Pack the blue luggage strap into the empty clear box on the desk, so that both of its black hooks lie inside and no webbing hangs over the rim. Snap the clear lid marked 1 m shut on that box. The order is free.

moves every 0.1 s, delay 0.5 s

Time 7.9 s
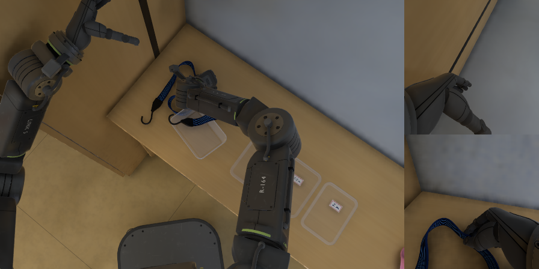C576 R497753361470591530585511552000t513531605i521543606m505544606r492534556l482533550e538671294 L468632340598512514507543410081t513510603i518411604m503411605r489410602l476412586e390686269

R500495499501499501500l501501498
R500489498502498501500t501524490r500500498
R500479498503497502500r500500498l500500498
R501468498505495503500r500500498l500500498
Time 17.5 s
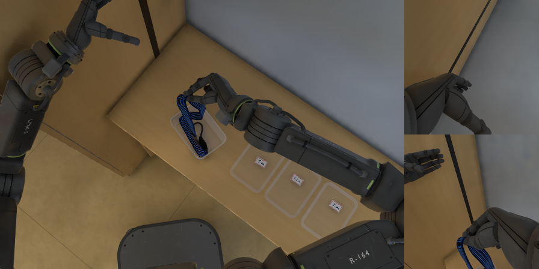C576 R493674319420559503503500600000t513532606i521538604m505543607r491536547l482535543e590646252 L469632340598513514507543410081t513510603i518411604m503411605r489410602l476412586e390686270

hold
hold
hold
hold
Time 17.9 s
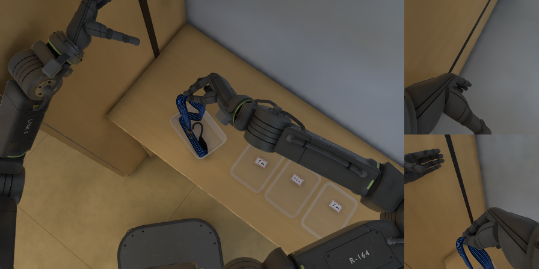C576 R493674319420559503503500600000t513532606i521538604m505543607r491536547l482535543e590646252 L469632340598513514507543410081t513510603i518411604m503411605r489410602l476412586e390686270

hold
hold
hold
hold
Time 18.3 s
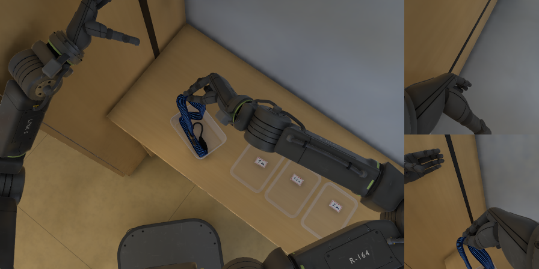C576 R493674319420559503503500600000t513532606i521538604m505543607r491536547l482535543e590646252 L469632340598513514507543410081t513510603i518411604m503411605r489410602l476412586e390686270

hold
hold
hold
hold
